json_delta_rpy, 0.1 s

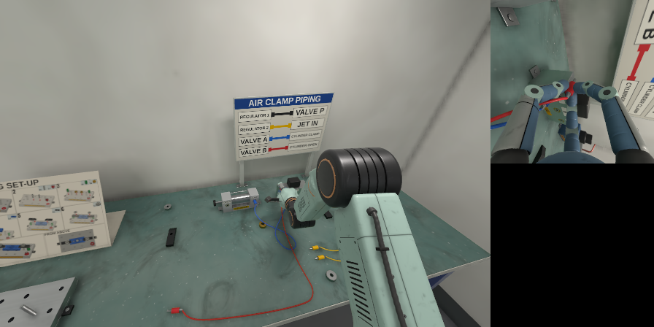R 665 -132 944, 93 -15 -33, 18 -60 78, 9, tips 0 -15 147, 7 6 144, -12 6 147. Base. Head -13 33. Camera 60 190 1528, 81 -19 -55, -23 -97 0

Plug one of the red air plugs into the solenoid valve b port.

{"arm": {"position": {"x": -13.7, "y": -12.2, "z": -0.9}, "rotation": {"roll": 2.8, "pitch": -0.5, "yaw": 0.3}, "grip": 0.00, "thumb": {"thumb_x": 0.0, "thumb_y": -1.6, "thumb_z": 0.1}, "index": {"index_x": 1.6, "index_y": 0.8, "index_z": 0.9}, "middle": {"middle_x": 0.8, "middle_y": 2.6, "middle_z": -0.4}}}
